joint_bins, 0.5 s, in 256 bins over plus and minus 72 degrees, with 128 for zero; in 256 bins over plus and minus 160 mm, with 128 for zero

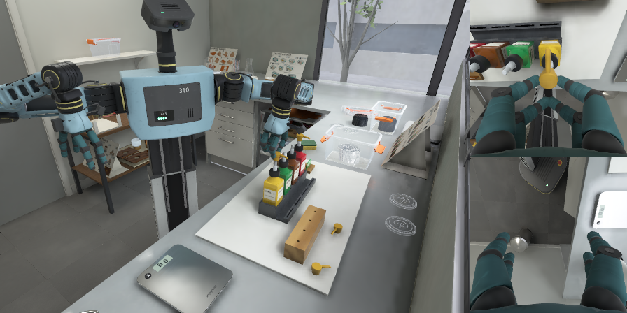R joints 99 92 -69 141 114 -108 18, 280 -300 303, 0 0 -100, 83 56 0, 112, tips 19 -66 131, 19 66 131, -19 66 131, -19 -66 131. L joints 70 71 -55 123 -77 108 -4, 359 262 251, -15 -9 -98, 55 -84 -1, 20, tips 19 17 130, 19 -19 131, -19 -4 128, -19 5 128. Torso joints 817. Base. Camera 1114 -191 667, -82 35 -45, 39 92 0

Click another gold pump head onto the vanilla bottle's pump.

128 128 128 128 128 128 128 255 128 128 128 128 128 128 128 128 128 128 128 128 126 128 127 128 126 126 128 11 128 128 128 128 128 128 128 128 128 128 128 128 128 128 128 128
